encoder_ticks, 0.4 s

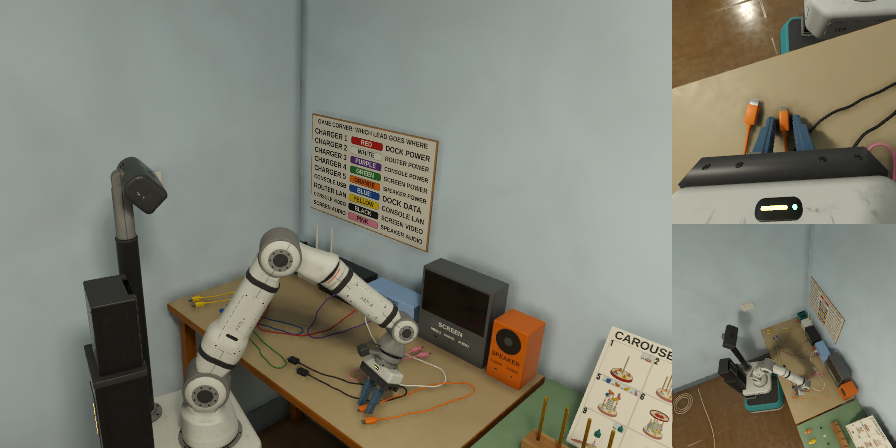R joints 23 22 109 -11 73 159, 414 -197 15, -43 -2 -90, -5 100 1, 25. Torso joints 282. Base. Camera -265 -1194 970, 46 81 -36, 87 -49 3
2313,2296,3286,1923,2876,3858,25,282,0,0,2048

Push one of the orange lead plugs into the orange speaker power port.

2311,2298,3288,1921,2872,3862,6,282,0,0,2048
